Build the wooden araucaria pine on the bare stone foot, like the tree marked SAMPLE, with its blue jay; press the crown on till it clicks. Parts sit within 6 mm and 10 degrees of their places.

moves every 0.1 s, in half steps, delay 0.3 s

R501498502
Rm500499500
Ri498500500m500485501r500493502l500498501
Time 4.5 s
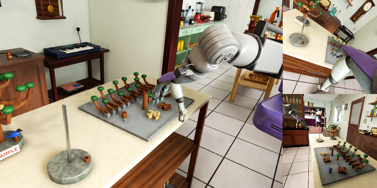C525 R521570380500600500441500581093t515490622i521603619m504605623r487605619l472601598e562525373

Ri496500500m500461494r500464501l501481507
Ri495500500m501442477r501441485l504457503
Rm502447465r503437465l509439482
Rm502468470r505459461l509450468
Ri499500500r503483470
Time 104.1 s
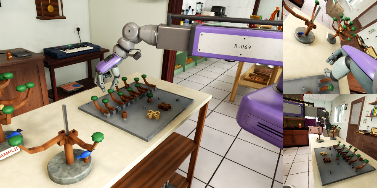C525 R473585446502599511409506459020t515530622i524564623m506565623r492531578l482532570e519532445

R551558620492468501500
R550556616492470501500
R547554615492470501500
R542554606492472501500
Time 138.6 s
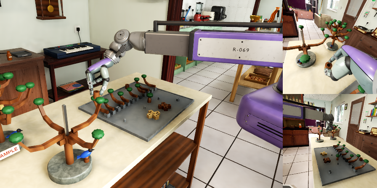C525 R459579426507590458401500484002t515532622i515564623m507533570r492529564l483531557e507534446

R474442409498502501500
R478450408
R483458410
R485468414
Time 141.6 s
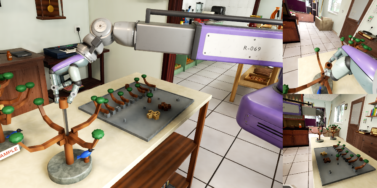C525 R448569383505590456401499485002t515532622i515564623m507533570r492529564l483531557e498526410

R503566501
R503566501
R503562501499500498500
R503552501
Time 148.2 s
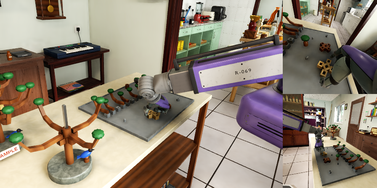C525 R522624467482593531586500551047t515503622i515592622m507536587r492531578l482532571e531569427

hold
Rt500504500i500497501
R503500501t500505500i500495501
hold
Rt500503500i500495501
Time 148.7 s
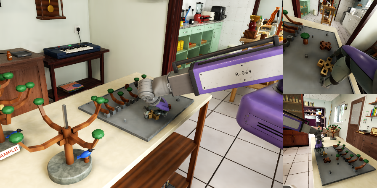C525 R522625467482593531586500551046t515503622i515592622m507536587r492531578l482532571e531570427

Rt500502500i500495501
Ri500495500
hold
R500500500t500509500i500491501m500499497r500499497l501500498
Rt501516499i501484500m500498496r500499496l502499496
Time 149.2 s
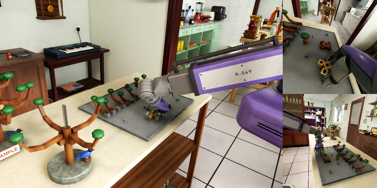C525 R522625467482593531586500551039t515507622i515584623m507536587r492531578l482532571e531570427

Rt501518498i501482500m500498496r500499496
Rt501519497i501480499m500498496r500499496l502499496
Rt501520497m500498496r500499496l502499496
Rm500498496r500499496
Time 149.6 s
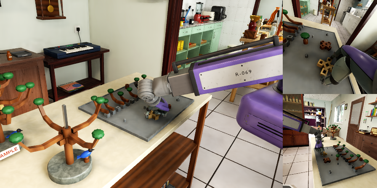C525 R522625467482593531586500551035t515508622i515583623m507534582r492530574l483531566e531570427

Rt501519498m500499496r500499496l501499496
Rt500518498m500499496r500499496l501500496
Rm500499496r500499496
Rm500499496r500499496l500500498
Rt500519497i502481499m500499496r500499496l500500498
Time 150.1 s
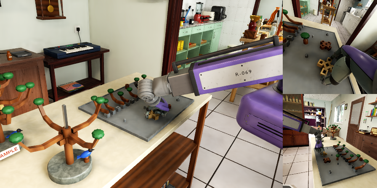C525 R522625467482593531586500551034t515508622i515583623m507533578r492529571l484530562e531570427

hold
Rm500500497r500500497l500501499
hold
R503500501
Rt500518498m500501498r500501498l501500500
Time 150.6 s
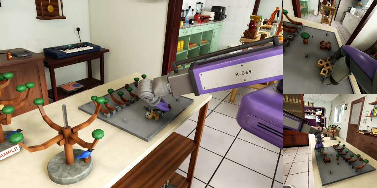C525 R522625467482593531586500551033t515509622i515583623m507531572r492528566l483530558e531570427

hold
R503496501
R499490498
R491472488500496500500
R482452475499490503500
R473438463499482503500
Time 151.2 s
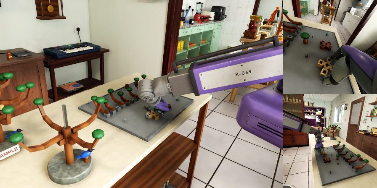C525 R522625467482593531586500551034t515508622i515583623m507532569r492529565l483531557e531570427

R468432454499478503500
R461430448501476502500
R457426442501474502500
R453424439499472503500
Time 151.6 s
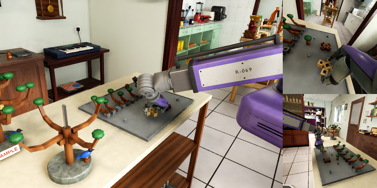C525 R518616462479593529581501558034t515508622i515583623m507532569r492529565l483531557e531561421

R450422435499470503500
R447422434499468503500
R447422432499468503500
R446422431499468503500
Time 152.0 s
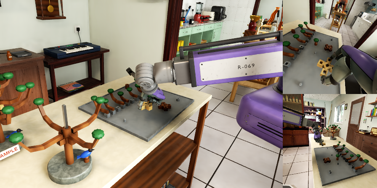C525 R508600448472593523568502573034t514508622i515583623m507532569r492529565l483531557e530549411

R443424429499468503500
R442426430499466503500
R439428429500466504500
R438432427500466504500
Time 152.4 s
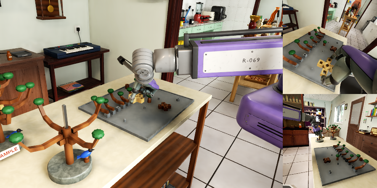C525 R498587436468593518554503584034t514508622i515583623m507532569r492529565l483531557e527537400

R436436426501468502500
R431444425501468502500
R429452426501468502500t502519497r499500498
R428460427500468500500
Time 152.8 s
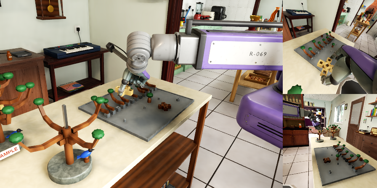C525 R486574422464593510534504594034t514508622i515583623m507532569r492529565l483531557e523526390

R428464427500470500500
R428472427500472500500
R428478429500472500500
R432486434500472500500
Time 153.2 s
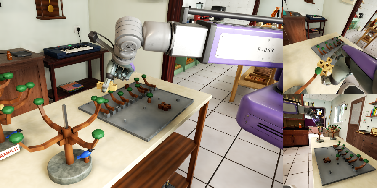C525 R471564406463593502512503599034t515509622i515583623m507532569r492529564l483531557e515520380

R438492438500474500500
R445504444500478500500
R452514452500482500500
R465522464500486500500
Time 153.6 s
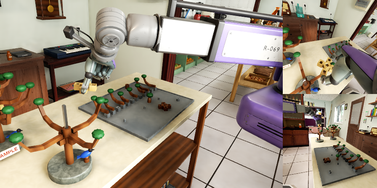C525 R458561392464593496495502600034t515509622i515583623m507532569r492529564l483531556e506517371

R478522476499492498500
R489516489500496500500
R496506495500498500500
hold
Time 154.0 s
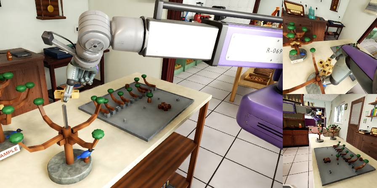C525 R450565384466594493485502599034t515509622i515583623m507532569r492529564l483531556e500520366

R503498501
hold
R503500503
R501504504499500503500
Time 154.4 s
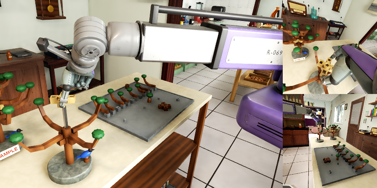C525 R449566383466594493484502599034t515509622i515583623m507532569r492529564l483531556e499521366

R501508504
R501510502
R503508501
R503508501
R503508501
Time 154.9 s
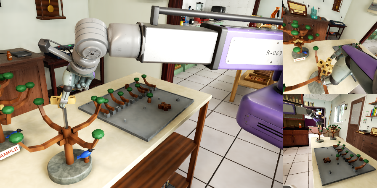C525 R449567383465593493484502599034t515509622i515583623m507532569r492529564l483531556e500522366

R501508502
R501506502
hold
hold
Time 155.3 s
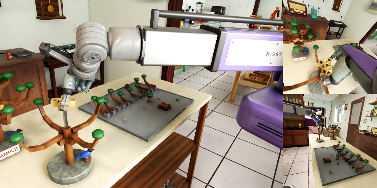C525 R449569383465593493484502599034t515509622i515583623m507532569r492529564l483531556e500524366

hold
R503504501
R503510501
R503528501
R503544501t500519497
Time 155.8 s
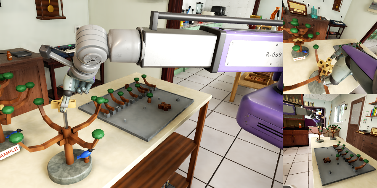C525 R449570383465593493484502599034t515508622i515583623m507532569r492529564l483531556e500525366

R503558501
R503562501501498502500
R503552501
R503540501
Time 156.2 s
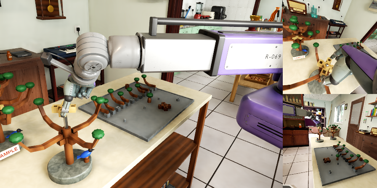C525 R449578383465593493484502599034t515508622i515583623m507532569r492529564l483531556e500531366

R503524501
R501512502t500514499i501486500
Rt500505500i500495500r500500499l500500501
Rt500499500i500501500r500500501l500500501
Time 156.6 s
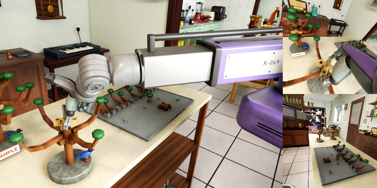C525 R449587383464593493483501599034t515509622i515583623m507532569r492529564l483531556e500539366

Rr499500500l501500500
Rt500499500i500501500r500500499l501500500
Rr500500499
Rt500497500i500502500
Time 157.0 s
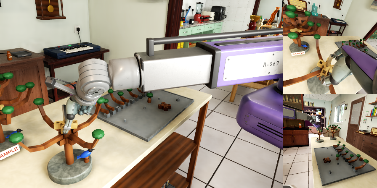C525 R449587383464593493483501599037t515507623i515585623m507532569r492528565l483531557e500539366

Rt500494499i500507499m500500505r500500503l500500503
Ri500507499m500501511l499500508
Rt500498500m500502513r499502509l499500507
Rt500501500m499502510l500501509
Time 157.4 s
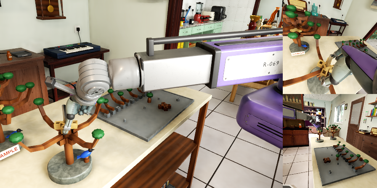C525 R449587383464593493483501599043t515502622i515589622m507532572r492528566l483530558e500539366

Rm499503507r500501505
Rr500501503l500502505
Rm500502503r500501503l500502504
Rl500501502
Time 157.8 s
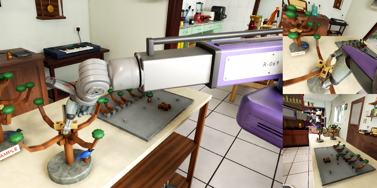C525 R449587383464593493483501599046t515502622i515592622m506534584r491530574l482531566e500539366

Rl500501502
R503496501
R503492501
R503486501l500500501
R500476500
R506470504
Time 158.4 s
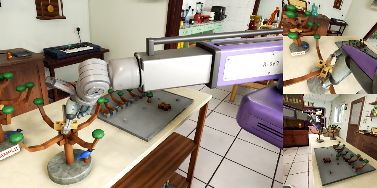C525 R449587383464593493483501599047t515502622i515592622m506536586r492531578l482533570e500539366

R514470510
R521474516
R519476516
R513478517
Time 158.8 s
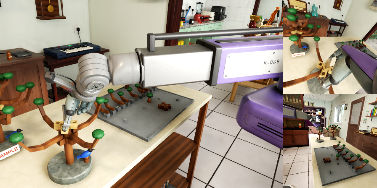C525 R450583384464593493483501599047t515502622i515592622m506536586r492531578l481532570e501535367

R504484518
R499488515
R497492514
R497494510
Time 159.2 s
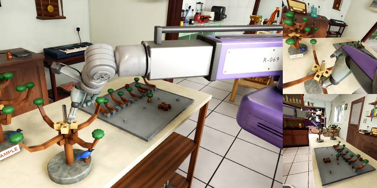C525 R453579387464593493483501599047t515502622i515592622m506536586r492531578l481532570e504532370

hold
hold
hold
Ri500501500m500500501
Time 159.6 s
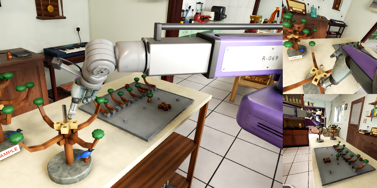C525 R452578389464593493483501599047t515502622i515592622m506536586r492531578l481532570e503531371

Rt500497501i502504500m499505509
Rt500493501i505508499m498520527
Rt500489500i506510498m499550535
Rt500490499i506508498m501560527
Rt500494499m502543512
Rm502526501
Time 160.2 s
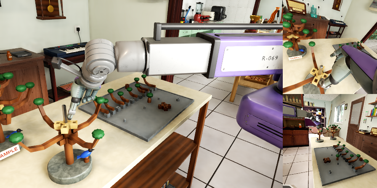C525 R452578389464593493483501599074t515494623i520601620m504566618r492531578l481532570e503531371

Rm501511499
Ri501500500m500507499
R505496509t500504500i501497501m500496499
R515490522499502498500t500508500i500494502m500491500
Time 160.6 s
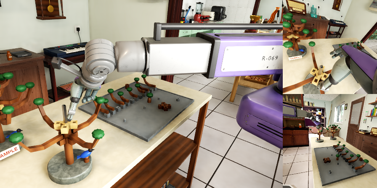C525 R452578389464593493483501599093t515490622i523603619m506602623r492531578l481532570e503531371

R523482545496504495500t500511500i500491503m500488500
R532476569495506491500t500511500i500490502m500489500
R536474589493508488500t500511500i500490502m500489500
R540476607492510486500t500511500i500490501m500489500
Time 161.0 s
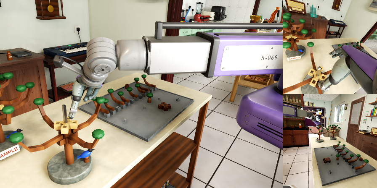C525 R454576393465593492485502599084t515498622i524598621m506596623r492531578l481532570e504529374

R544480618492514486500t500510500i500490501m500488500
R550486627494516483500t500507500i500489500m500488500
R554496631496518482500t500506500i500489500m500488500
R555508635496518482500t500505500i500489500m500489500
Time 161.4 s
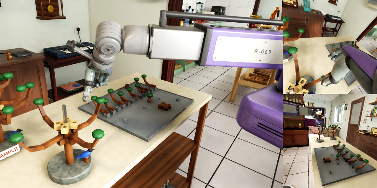C525 R463572415474596489493509599056t515512622i524584623m506580623r492531578l481532570e506523391

R559520638496518482500t500506500i500489500m500495500
R561528639497518482500t500507500i500490500m500495500
R562532643499518479500t500508500i500495500m500496500
R565538644499520479500t500508500i500496500
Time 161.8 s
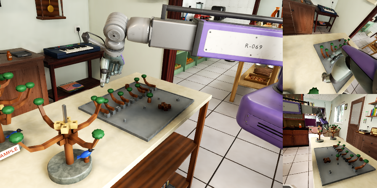C525 R473574441484598488506513599036t515518622i524570623m506569623r492531578l481532570e508522412

R564542642499520481500t500504500
R564546642501520480500t499505500
R564546642501520480500t500502499i500498499m500499499
R564550642501520480500t500508497i499496499m500496498r500500498l501500499
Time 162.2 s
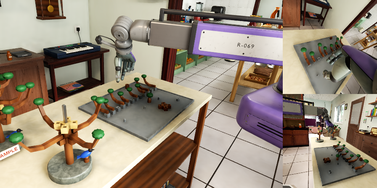C525 R484581465493599487518514597025t516526622i524566623m506565623r492531578l481532570e510527436

R567550644501520480500t500502500i500501500m500501500r499500500l501500501
R566550640501518480500t500504499i500499500m500498500r500500499l501500500
R566550640501518480500t501509498i500497499m500496499r500499496l501499498
R563552639501518480500t502515495i499492498m499492497l502499496
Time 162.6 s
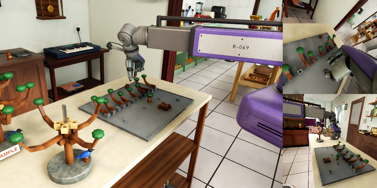C525 R496590492504599487532511594017t515531621i523563622m506563622r491531577l482532570e511535459

R562552635499518481500t500497502i500502501m500503501r500500501l500500501
R559550627500518483500t499492503
R556548620500516483500l500501502
R554548614503516484500l500501502
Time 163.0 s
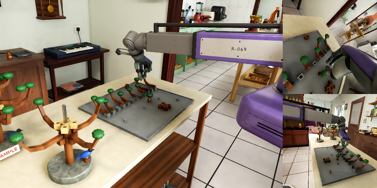C525 R509600518515598485544507589003t517541618i523559622m506559621r492531575l482531567e512545484

R548548604501514487500
R542546589502512489500
R532540567501508491500
R524534547502506493500l501500500
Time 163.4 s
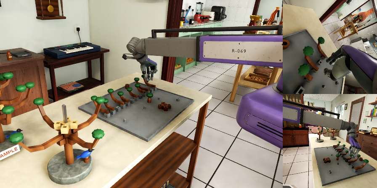C525 R520611543524595481555503583020t515530622i524565623m506565623r491531578l481532570e513555507

R514526527
hold
hold
R502498499500500500500
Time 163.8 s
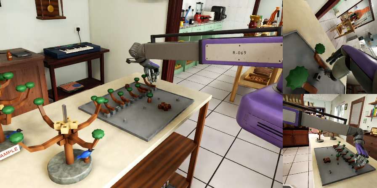C525 R524617551527594480558500581020t515530622i524565623m506565623r491531578l482532570e514562518

hold
hold
R502504499
R501510497
R501518497
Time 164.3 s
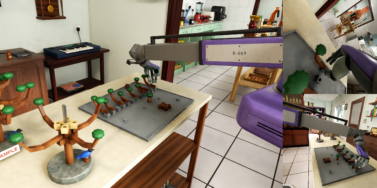C525 R524617551527594481558500581020t515530622i524565623m506565623r491531578l482532570e514563518

R501520497
R502518499
R502512499
hold
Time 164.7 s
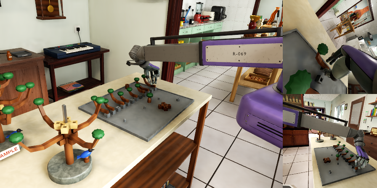C525 R524620551527594481558500581020t515530622i524565623m506565623r491531578l482532570e514566518

hold
Rt500502500i500496500m500498500
R502498499t500505500i500493499m500495500
Rt500505500m500495500
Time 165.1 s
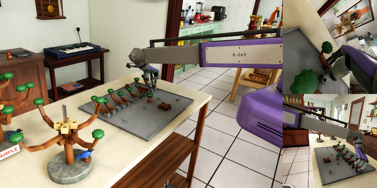C525 R524622551527594481558500581020t515530622i524565623m506565623r491531578l482532570e514568518

Rt500505500i500495499m500494500
Rt500504500i500501500m500494500
Rt500499500i500501500m500494500
Rt500505498i499497499m500498498r500500499
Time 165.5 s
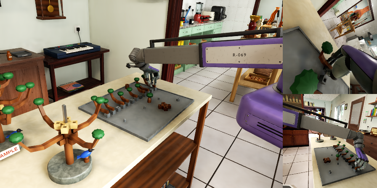C525 R524622551527594481558500581011t515534622i524559622m506561623r491531578l482532570e514568518

Rt501512495i499493498m499495496r500499496l501500497
Rt502519492i499490497m499492495l501499496
Rm499491496r500499496l502499496
Rr500499496l502499496
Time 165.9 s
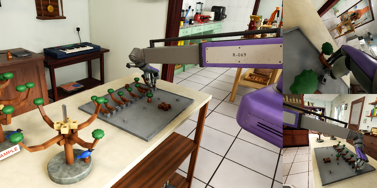C525 R524622551527594481558500581009t515535622i523558622m506559623r492531578l482532570e514568518

Rr500499496l502500496
Rr500499496l501499496
Rr500499496l501499496
Rr500499496l500499496
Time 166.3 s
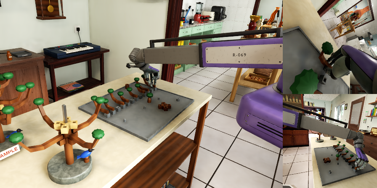C525 R524622551527594481558500581007t515536622i524558622m506558623r492530573l484531563e514568518

hold
Rr500499496
hold
R504496499r500500496l500501499
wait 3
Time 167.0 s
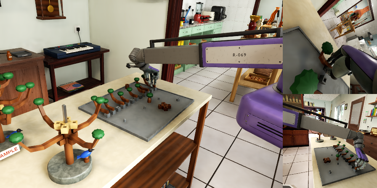C525 R524622551527594481558500581007t515536622i524558622m506558623r492528566l483530558e514568518

R502490499i497491497r500500497l501500500
R502482499
R502470499
R502462495500498500500
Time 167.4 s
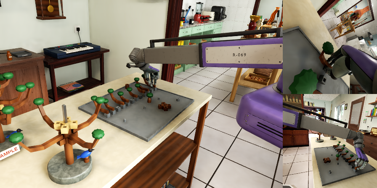C525 R524622551527594481558500581007t515536622i524558622m506558623r492528565l483531557e514567518

R499450475500492500500
R494442449500484500500
R488442423500474500500
R482446406500468500500
